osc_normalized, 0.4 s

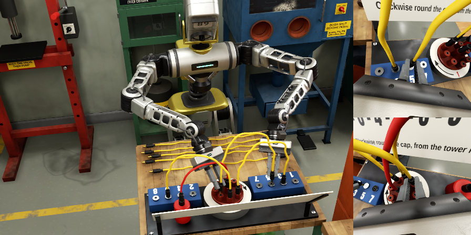R 674 -91 130, 66 25 -71, 35 -94 0, 14. L 640 116 103, 64 -29 -71, -41 -91 0, 14. Base. Camera 1681 -372 1168, -80 12 -58, 19 98 -6

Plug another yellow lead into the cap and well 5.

[0.007, -0.001, -0.017, 0.000, 0.000, 0.000, 1.00, 0.000, -0.003, -0.022, 0.000, 0.000, 0.000, 1.00, 0.000, 0.000, 0.000]
